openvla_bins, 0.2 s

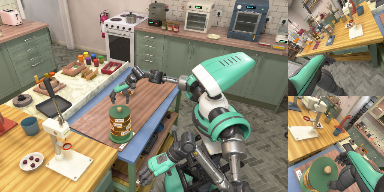R -143 34 1278, -3 83 56, -100 -5 2, 65, tips 15 7 124, 21 87 126, 4 87 126, -12 84 122, -29 89 109. L 47 322 859, -2 82 58, 99 -8 15, 96, tips 15 12 123, 21 -106 124, 4 -106 125, -13 -107 122, -28 -104 102. Base. Camera 1051, 2 -82 -57

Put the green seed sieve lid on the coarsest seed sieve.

142 105 143 128 128 128 188 128 128 128 128 128 128 128 128 128 128 130 128 128 128 128 128 128 128 128 128 128 255 128 128 128 128 128 128 128 128 128 128 128 128 128 128 128 128 128 128
